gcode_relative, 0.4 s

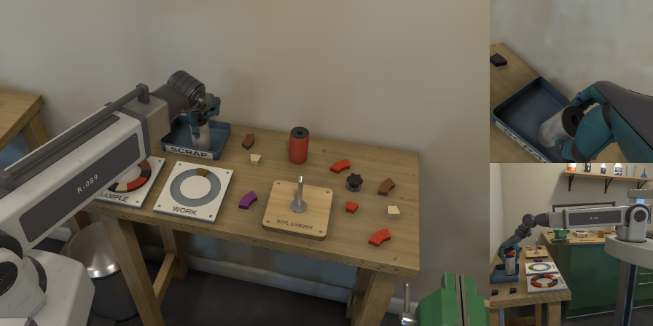R 614 -284 79, 0 0 -100, 98 -19 0, 44, tips 15 14 122, 25 73 123, 6 73 123, -8 29 64, -17 31 56. Base. Camera -318 -426 883, 70 2 -71, 0 -100 -2

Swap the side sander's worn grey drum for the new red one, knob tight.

G91 G1 X0.0 Y0.0 Z0.0 A0.0 B0.0 C0.0 S55.5
M100 (thumb) 0.0 -5.6 -0.8
M100 (index) 0.1 8.2 0.1
M100 (middle) 0.0 9.2 0.2
M100 (ring) 0.2 -0.1 2.5
M100 (little) -0.6 -0.1 4.6
